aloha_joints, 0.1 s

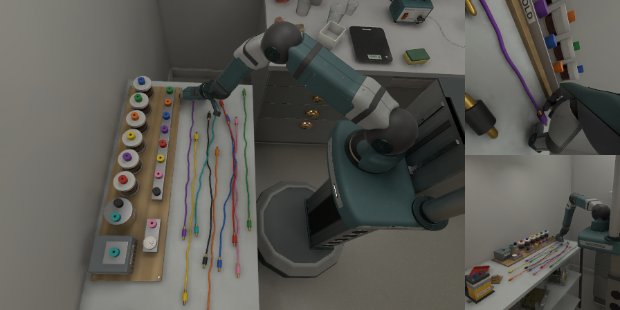R joints 35 71 86 -24 -42, 590 -390 1, 0 -50 -87, 100 -5 3, 16, tips 17 25 106, 17 68 108, 6 43 74. Torso joints 784. Base. Camera 477 358 994, -5 -44 -90, -100 -1 6
[0.618, 1.231, 1.497, -0.416, -0.736, 0.16, 0.017, 0.025, 0.106, 0.017, 0.068, 0.108, 0.006, 0.043, 0.074, 0.784, 0.000, 0.000, 0.000]

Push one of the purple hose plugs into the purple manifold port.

[0.619, 1.238, 1.492, -0.420, -0.737, 0.17, 0.017, 0.025, 0.106, 0.017, 0.068, 0.108, 0.007, 0.043, 0.074, 0.785, 0.000, 0.000, 0.000]
